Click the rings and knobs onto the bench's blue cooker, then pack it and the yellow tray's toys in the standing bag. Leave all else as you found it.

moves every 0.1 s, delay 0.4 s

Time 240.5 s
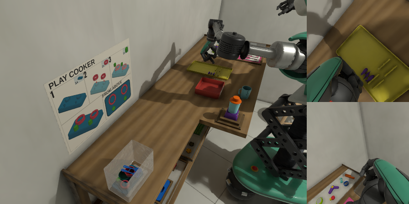C537 R699586610424564514510490599040t515505624i516575608m506544574r490540566l479539560e783628566 L586640540539587471569451447000t522456581i517453624m506457574r490460566l478461560e578584454

Rt501511499 L487491499516506510500e504501472
Rt500502499i500496498m500500499r500501499l500500499 L486491499516506511500e504506472
Rt500496500i499500500m500499500r500501500 L487491499515505510500e505507474
Rt500501500 L487493500515505510500
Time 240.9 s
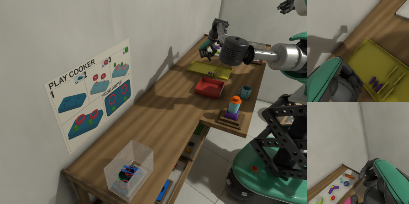C537 R699586610424564514510490599024t516517607i517568608m506544574r490540566l479539560e783628566 L581637541526596487570472435000t522456581i517453624m506457574r490460566l478461560e578585445

Ri500501501 L486490500516505511500
Rm500501500 L486494498515505510500
Rt500502499i500497499 L486492499515505510500
Rt501508497i501492496m500500497r500500498l501500498 L488493500514504509500
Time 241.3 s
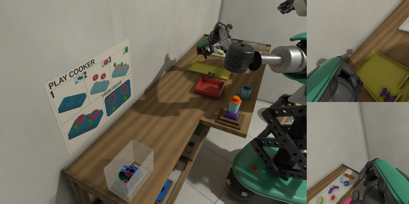C537 R699587609424564514510490599016t517523606i518565607m506543574r490540566l478539559e783628566 L574634541511599507567498425000t522456581i517453624m506457574r490460566l478461560e579588433

Rt501502500i500501500m500500501r500499500l500500501 L490495500512504507500
Rm500500501r500500501l500500501 L493496500509503505500
Rt500497502r500500501 L495498500506502504500
L497498500
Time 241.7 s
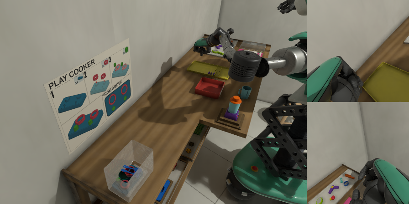C537 R699586609424564514510490599013t517526606i518565608m506544574r490541566l478539559e783628566 L568629542497595530559526423000t522456581i517453624m506457574r490460566l478461560e582591423

hold
L500500500501500500500
hold
hold
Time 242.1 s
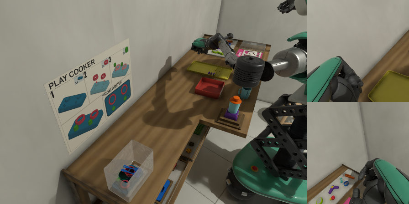C537 R699586610424564514510490599012t518528606i518566607m506544574r490540566l478539560e783628566 L564628543490590543552542425000t522456581i517453624m506457574r490460566l478461560e584593418

hold
B500504502
B499512507
B497521512
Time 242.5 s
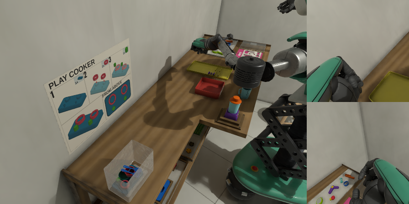C537 R699586610424564514510490599012t518528607i518566607m506544574r490540566l478539560e783628566 L564628543490589544552543426000t522456581i517453624m506457574r490460566l478461560e585593418

B495530517
B494539521
B494546525
B493551528
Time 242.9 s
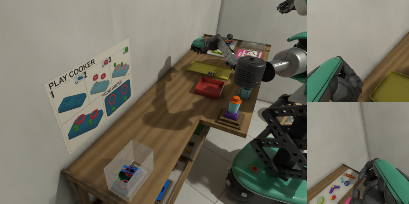C537 R696587608424564513508490599012t518528607i518566608m506544574r490540566l478539560e778628564 L561627539489589544553542426000t522456581i517453624m506457574r490460566l478461560e582593412

B492554531
B491556532
B491556531
B492554530
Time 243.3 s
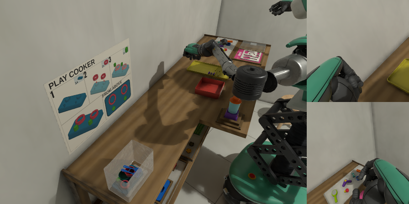C537 R678586595423564509503490599012t518528607i518566608m506544574r490540566l478539560e764628557 L548627519487589543557543429000t522456581i517453624m506457574r490460566l478461560e577593396

B493550528
B494544525
L501499501 B495537521
B496529516
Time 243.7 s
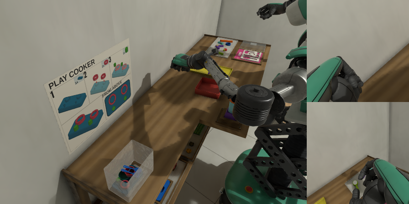C537 R651586573423564502493490599012t518528607i518566608m506544574r490540566l478539560e741628544 L528628485483589542563542435000t522456581i517453624m506457574r490460566l478461560e569593365

B497520511
B498510506
hold
hold
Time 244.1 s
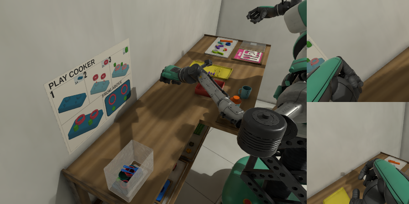C537 R629586552423564495485489598012t518528607i518566608m506544574r490540566l478539560e720628530 L514628454480589541568543441000t522456581i517453624m506457574r490460566l478461560e565593337

hold
hold
hold
hold
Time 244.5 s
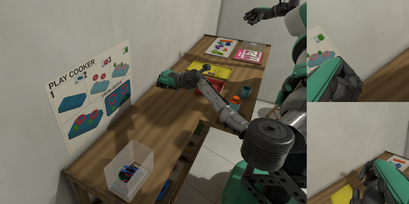C537 R626586548423564494484489598012t518528607i518566608m506544574r490540566l478539560e718628528 L512628448479589540569543442000t522456581i517453624m506457574r490460566l478461560e565593333

hold
hold
hold
hold
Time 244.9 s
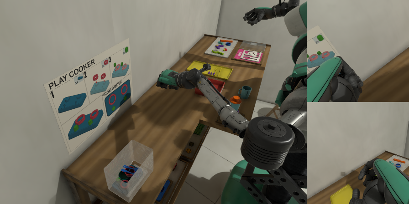C537 R626586548423564494484490598012t518528607i518566608m506544574r490540566l478539560e718628528 L512628449479589540569543442000t522456581i517453624m506457574r490460566l478461560e565593333

hold
R499501500500499499500
R496503499500496498500
R493506498500494497500e495502502
R491508498500492496500e492503503
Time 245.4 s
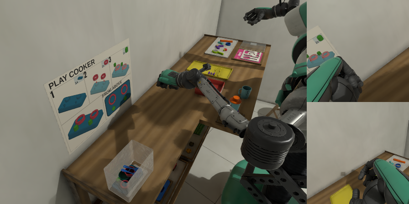C537 R626586548423564494484490598012t518528607i518566608m506544574r490540566l478539560e718628528 L512627449479589540569543441000t522456581i517453624m506457574r490460566l478461560e565593334

R489510498501490494500e492502504
R487512496501487493500e491501505
R486513495501485493500e489501505
R484515493502483493500e488501506
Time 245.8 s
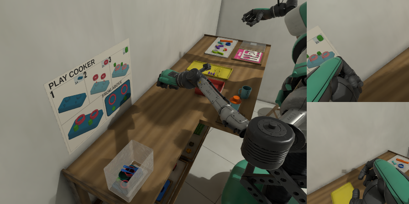C537 R624588548426566489477490597012t518528607i518566608m506544574r490540566l478539560e717627528 L512627449479589540569543441000t522456581i517453624m506457574r490460566l478461560e565593334

R482517492502481493500e487501506
R480518491503479492500e485500507
R480519489504476493500e484499507
R479520487504474493500e483499507
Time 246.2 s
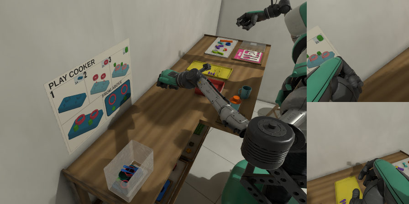C537 R617595545439575474454492588012t518528607i518566608m506544574r490540566l478539560e712628531 L512627449479589540569543441000t522456581i517453624m506457574r490460566l478461560e565593334

R479521487504473494500e482498508
R479521487505472495500e482496508
R480523486505471496500e481496507
R481522486505471497500e481494507
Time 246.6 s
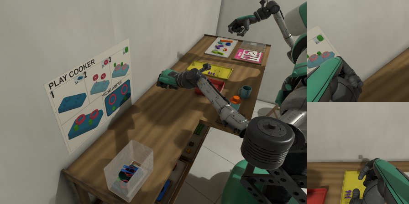C537 R610603541457582462429495570012t518528607i518566608m506544574r490540566l478539560e707628534 L512628449479589540569542441000t522456581i517453624m506457574r490460566l478461560e565593334

R482523486505471498500e481493507
R483524488505470499500e482491507
R484524490505470501500e483489507
R485525492505472502500e484488507
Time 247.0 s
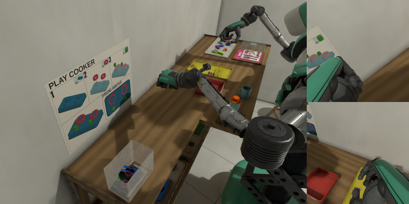C537 R601613534485588455404498529012t518528607i518566608m506544574r490540566l478539560e697625538 L512627449479589540569543441000t522456581i517453624m506457574r490460566l478461560e565593334

R487525495505473502500e484487507
R489524498504474503500e485486506
R491524502504476504500e487485505
R493524506504479505500e489484505
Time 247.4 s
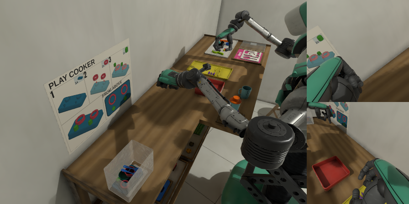C537 R595624530505592460401499485012t518528607i518566608m506544574r490540566l478539560e689620541 L512628449479589540569542441000t522456581i517453624m506457574r490460566l478461560e565593334

R495522510504480506500e490483504
R496521513504482506500e491483504
R498519516504484506500e492483503
R500519520505486506500e493484503
